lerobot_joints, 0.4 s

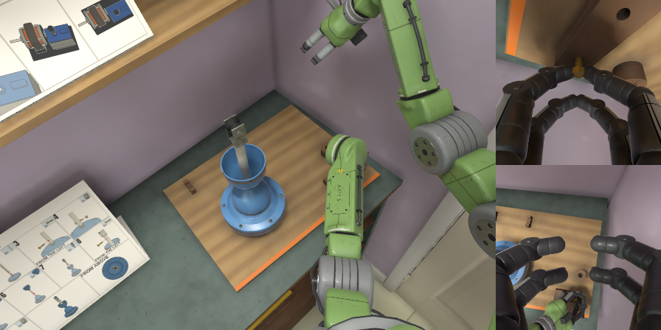R joints 17 -1 86 53 61 -130 120, 612 -293 1241, 57 8 -82, 14 -99 0, 23, tips 18 -19 131, 18 19 131, -18 19 130, -18 -19 130. L joints -50 16 27 50 28 -71 -85, 469 -306 914, 26 -50 -83, 88 47 0, 6, tips 18 11 146, 18 -11 146, -18 -6 145, -18 3 145. Torso joints 813. Base. Camera 130 231 1786, 50 -28 -82, -63 -77 -12
{"right_j1.pos": 16.5, "right_j2.pos": -1.3, "right_j3.pos": 85.5, "right_j4.pos": 52.7, "right_j5.pos": 61.5, "right_j6.pos": -130.3, "right_j7.pos": 120.4, "right_grip.pos": 18, "right_thumb_x.pos": 18.2, "right_thumb_y.pos": -19.5, "right_thumb_z.pos": 130.9, "right_index_x.pos": 18.4, "right_index_y.pos": 19.4, "right_index_z.pos": 130.5, "right_middle_x.pos": -18.4, "right_middle_y.pos": 18.9, "right_middle_z.pos": 130.4, "right_ring_x.pos": -18.4, "right_ring_y.pos": -19.3, "right_ring_z.pos": 130.3, "left_j1.pos": -49.6, "left_j2.pos": 16.2, "left_j3.pos": 27.4, "left_j4.pos": 50.0, "left_j5.pos": 27.7, "left_j6.pos": -70.7, "left_j7.pos": -84.8, "left_grip.pos": 5, "left_thumb_x.pos": 18.5, "left_thumb_y.pos": 10.9, "left_thumb_z.pos": 145.9, "left_index_x.pos": 18.4, "left_index_y.pos": -11.5, "left_index_z.pos": 146.0, "left_middle_x.pos": -18.4, "left_middle_y.pos": -6.0, "left_middle_z.pos": 145.1, "left_ring_x.pos": -18.4, "left_ring_y.pos": 3.4, "left_ring_z.pos": 145.4, "t1.pos": 813.0, "forward.pos": 0.0, "left.pos": 0.0, "turn_left.pos": 0.0}

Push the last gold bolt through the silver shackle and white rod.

{"right_j1.pos": 16.5, "right_j2.pos": -1.3, "right_j3.pos": 85.5, "right_j4.pos": 52.7, "right_j5.pos": 61.5, "right_j6.pos": -130.3, "right_j7.pos": 120.4, "right_grip.pos": 18, "right_thumb_x.pos": 18.3, "right_thumb_y.pos": -19.4, "right_thumb_z.pos": 130.8, "right_index_x.pos": 18.4, "right_index_y.pos": 19.1, "right_index_z.pos": 130.7, "right_middle_x.pos": -18.4, "right_middle_y.pos": 19.1, "right_middle_z.pos": 130.5, "right_ring_x.pos": -18.4, "right_ring_y.pos": -19.6, "right_ring_z.pos": 130.4, "left_j1.pos": -49.6, "left_j2.pos": 16.2, "left_j3.pos": 27.4, "left_j4.pos": 50.0, "left_j5.pos": 27.7, "left_j6.pos": -70.7, "left_j7.pos": -84.8, "left_grip.pos": 0, "left_thumb_x.pos": 18.0, "left_thumb_y.pos": -17.7, "left_thumb_z.pos": 128.3, "left_index_x.pos": 18.4, "left_index_y.pos": 28.5, "left_index_z.pos": 118.0, "left_middle_x.pos": -18.4, "left_middle_y.pos": 31.8, "left_middle_z.pos": 116.9, "left_ring_x.pos": -18.4, "left_ring_y.pos": -34.3, "left_ring_z.pos": 115.3, "t1.pos": 813.1, "forward.pos": 0.1, "left.pos": 0.0, "turn_left.pos": 0.0}
